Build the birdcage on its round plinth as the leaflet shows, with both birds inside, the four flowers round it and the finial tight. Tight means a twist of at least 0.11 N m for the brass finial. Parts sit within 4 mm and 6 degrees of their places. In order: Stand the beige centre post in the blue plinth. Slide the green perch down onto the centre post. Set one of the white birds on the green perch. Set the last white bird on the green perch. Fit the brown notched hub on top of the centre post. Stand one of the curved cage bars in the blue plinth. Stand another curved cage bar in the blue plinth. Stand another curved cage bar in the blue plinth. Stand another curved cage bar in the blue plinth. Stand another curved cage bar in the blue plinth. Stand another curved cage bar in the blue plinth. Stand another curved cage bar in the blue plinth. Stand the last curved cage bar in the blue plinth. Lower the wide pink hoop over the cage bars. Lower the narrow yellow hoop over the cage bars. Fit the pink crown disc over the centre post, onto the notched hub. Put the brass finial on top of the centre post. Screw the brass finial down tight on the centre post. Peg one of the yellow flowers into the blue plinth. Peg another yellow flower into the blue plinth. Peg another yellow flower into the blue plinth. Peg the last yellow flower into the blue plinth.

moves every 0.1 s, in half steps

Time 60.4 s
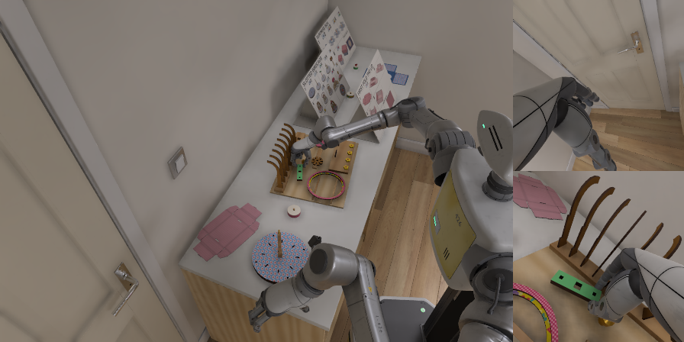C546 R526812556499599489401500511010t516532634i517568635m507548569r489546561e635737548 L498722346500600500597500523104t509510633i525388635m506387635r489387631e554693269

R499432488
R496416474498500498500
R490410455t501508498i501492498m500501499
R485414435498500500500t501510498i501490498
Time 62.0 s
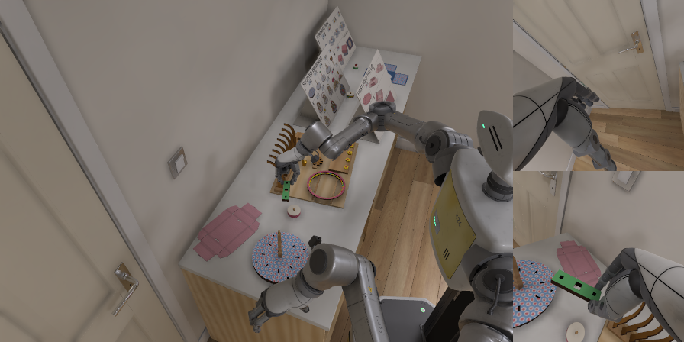C546 R507767487500599484401502512009t516533634i516568635m507549567r489546560e603739543 L498722345500600500597500523104t509510633i525388635m506387635r489387631e554693269

R477486394
R477492395498500500500t502516495
R480500403t502516495
R485510415498500500500t502516495
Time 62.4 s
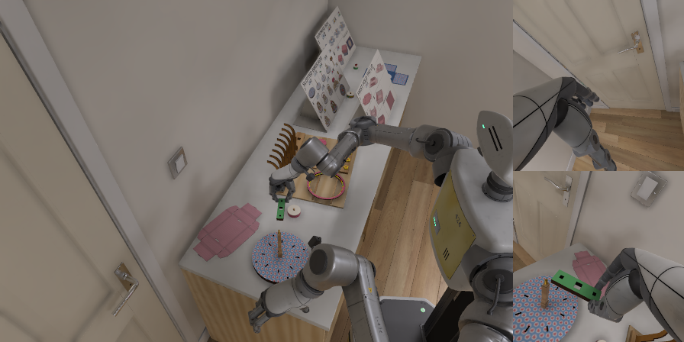C546 R502766464500599483401502513009t516533634i516568635m507549567r489546560e585746531 L498722345500600500597500523104t509510633i525388635m506387635r489387631e554692269

R490518431t502516495
R494522446t502515496i503485495
R497520464t501513496i502487496
R498516478t501508498i501492498
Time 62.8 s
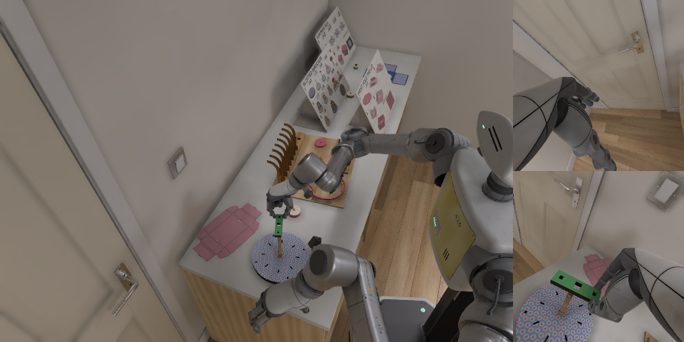C546 R500770452500598483401502513009t516533634i517568635m507549567r489546560e578752523 L498722345500600500597500523104t509510633i525388635m506387635r489387631e554692269

R501508490t501506498i501494498
Rm500500501
Ri501493498r500500501
hold
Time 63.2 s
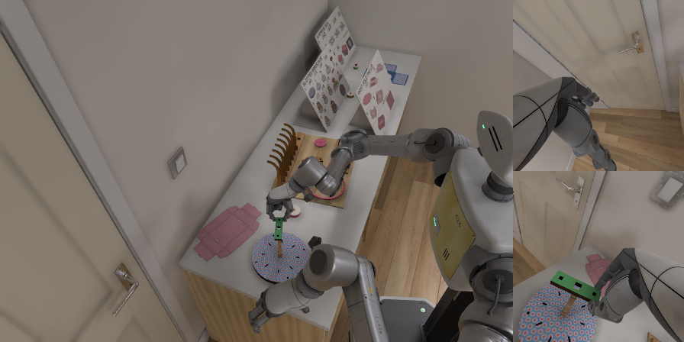C546 R500771450500598483401502513010t516532634i517568635m507549568r489546560e577753521 L498722345500600500597500523104t509510633i525388635m506387635r489387631e554692269

hold
hold
R502500502
R502500504
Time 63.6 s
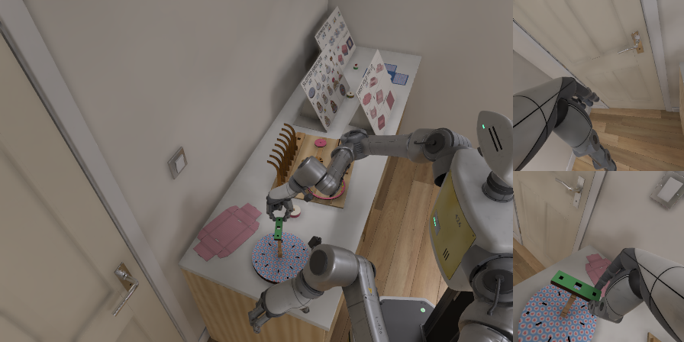C546 R500771450500598482401502513010t516532633i517568635m507549568r489546561e577753522 L498722345500600500597500523104t509510633i525388635m506387635r489387631e554692269

hold
hold
R504500502498502502500
R504502504494502504500
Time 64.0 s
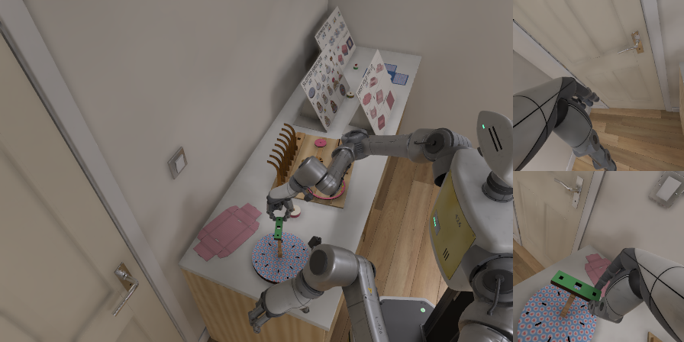C546 R500772451499598481401501514010t516532633i517568635m507549568r489546561e578753522 L498722345500600500597500523104t509510633i525388635m506387635r489387631e554692269

R504510502
R504516502498500502500
R502518500
R500516500
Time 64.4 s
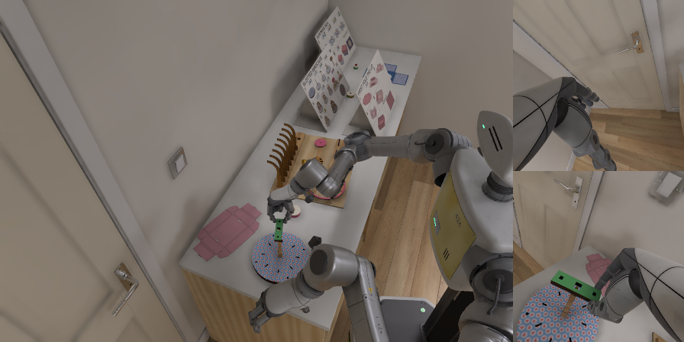C546 R500775451497598480401500514010t516532633i517568635m507549568r489546561e581756522 L498722345500600500597500523104t509510633i525388635m506387635r489387631e554692269

R502512500
R504506500
R502504500
R502504502
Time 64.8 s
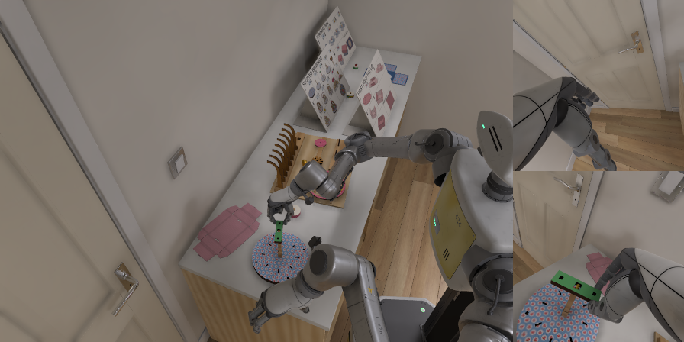C546 R500777451497598480401500514010t516532633i517568635m507549568r489546561e582757522 L498722345500600500597500523104t509510633i525388635m506387635r489387631e554692269

R502502502
hold
hold
R502500500
R500500500
